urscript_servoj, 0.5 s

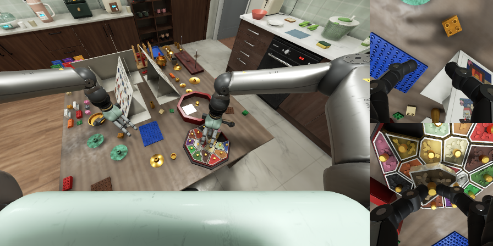R joints 95 31 -112 108 -71 -1 5, 470 -139 132, -2 0 -100, -95 32 2, 8, tips 0 -13 144, 23 84 143, 0 13 146, -23 78 145. L joints 104 54 -126 96 -64 7 7, 519 368 129, -1 -3 -100, 55 83 -3, 36, tips 0 27 145, 23 -103 129, 0 -26 147, -23 -102 129. Torso joints 788. Base. Head 0 56. Camera 127 1 723, 56 0 -83, 0 -100 0
servoj([1.6558, 0.5422, -1.9466, 1.8924, -1.2367, -0.0177, 0.0827]) # right
rq_move(238) # right
set_thumb([0.000, -0.013, 0.144]) # right
set_index([0.023, 0.084, 0.143]) # right
set_middle([0.000, 0.013, 0.146]) # right
set_ring([-0.023, 0.078, 0.145]) # right
servoj([1.8100, 0.9426, -2.1985, 1.6781, -1.1156, 0.1205, 0.1281]) # left
rq_move(182) # left
set_thumb([0.000, 0.027, 0.145]) # left
set_index([0.023, -0.103, 0.129]) # left
set_middle([0.000, -0.026, 0.147]) # left
set_ring([-0.023, -0.102, 0.129]) # left
set_torso([0.788])
set_base([0.000, 0.000, 0.0000])
set_head([-0.0016, 0.9721])

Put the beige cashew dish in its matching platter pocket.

servoj([1.6266, 0.7463, -1.9353, 1.8842, -1.2474, -0.0447, 0.7019]) # right
rq_move(255) # right
set_thumb([0.000, -0.003, 0.140]) # right
set_index([0.023, 0.078, 0.145]) # right
set_middle([0.000, -0.003, 0.139]) # right
servoj([1.8183, 0.9450, -2.1946, 1.6814, -1.1264, 0.1245, 0.1284]) # left
rq_move(180) # left
set_thumb([0.000, 0.028, 0.145]) # left
set_index([0.023, -0.102, 0.129]) # left
set_middle([0.000, -0.027, 0.147]) # left
set_ring([-0.023, -0.102, 0.130]) # left
set_torso([0.784])
set_base([0.000, 0.000, 0.0002])
set_head([0.0007, 0.9699])
